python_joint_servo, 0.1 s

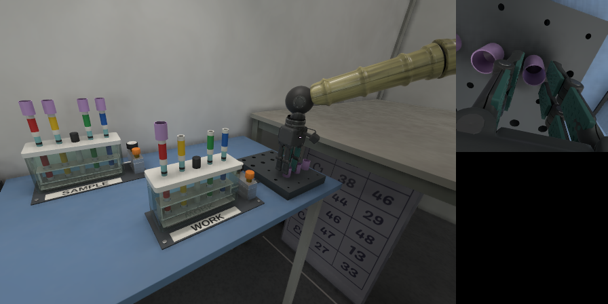R joints 146 46 28 110 -59 -66 36, 682 -337 917, 0 1 -100, -2 100 1, 32. Torso joints 485. Camera 272 218 1244, 74 -53 -40, -56 -83 6
arm.servo_j([2.546, 0.801, 0.490, 1.922, -1.032, -1.157, 0.631])
arm.gripper.move(0.032)
torso.move(0.485)

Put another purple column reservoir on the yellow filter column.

arm.servo_j([2.541, 0.800, 0.486, 1.927, -1.037, -1.146, 0.635])
